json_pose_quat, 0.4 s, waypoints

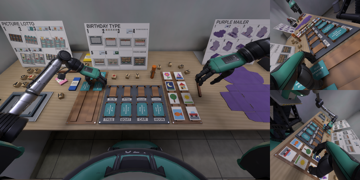R 397 -333 169, 1 0 -100, 0 100 0, 44, tips 15 17 124, 24 76 125, 6 77 125, -10 40 67, -21 39 59. L 491 242 31, 0 -1 -100, -1 100 -1, 65, tips 15 -6 124, 24 -87 125, 7 -86 125, -10 -40 66, -22 -40 59. Base. Head 0 48. Camera 127 0 493, 57 0 -82, 0 -100 0
{"right": {"position": [0.397, -0.333, 0.169], "rotation": [0.005, 0.002, 1.000, 0.000], "gripper": 0.044, "thumb": [0.015, 0.017, 0.124], "index": [0.024, 0.076, 0.125], "middle": [0.006, 0.077, 0.125], "ring": [-0.010, 0.040, 0.067], "little": [-0.021, 0.039, 0.059]}, "left": {"position": [0.491, 0.242, 0.031], "rotation": [0.001, 0.005, -1.000, 0.004], "gripper": 0.065, "thumb": [0.015, -0.006, 0.124], "index": [0.024, -0.087, 0.125], "middle": [0.007, -0.086, 0.125], "ring": [-0.010, -0.040, 0.066], "little": [-0.022, -0.040, 0.059]}, "base": [0.000, 0.000, 0.000], "head": [0.001, 0.846]}

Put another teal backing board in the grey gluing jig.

{"right": {"thumb": [0.015, 0.018, 0.125], "ring": [-0.010, 0.041, 0.066]}, "left": {"position": [0.491, 0.242, 0.021], "rotation": [0.000, 0.006, -1.000, 0.004], "middle": [0.007, -0.087, 0.125]}, "head": [0.001, 0.844]}
